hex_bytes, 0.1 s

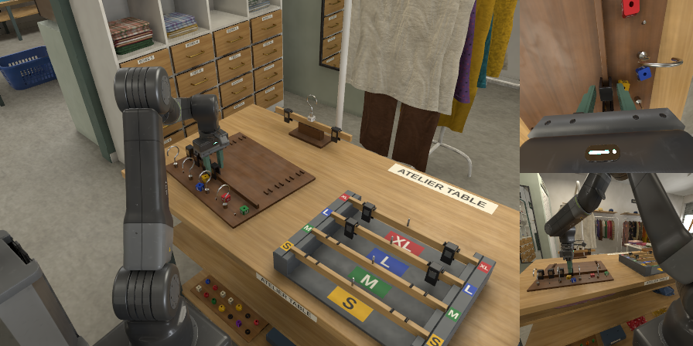R -191 782 1101, 0 100 0, -77 0 -64, 38. Base. Camera 834, -3 59 80, 100 5 0

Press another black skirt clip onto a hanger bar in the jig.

800800800800800800FF4800800800
